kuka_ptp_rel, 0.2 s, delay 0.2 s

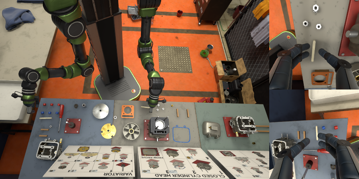R joints 78 -2 135 30 -85 135, 229 -621 164, 9 -33 -94, -88 42 -23, 20, tips 0 -19 146, 12 17 147, -12 18 147. L joints -19 6 109 11 -76 165, 523 43 49, 0 0 -100, 81 -58 1, 22, tips 0 20 146, 12 -19 147, -12 -19 146. Torso joints 587. Base. Camera 740 -253 1080, -34 23 -91, 48 88 4

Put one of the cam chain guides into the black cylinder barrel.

R: GRIP(20.1)
L: GRIP(21.7)
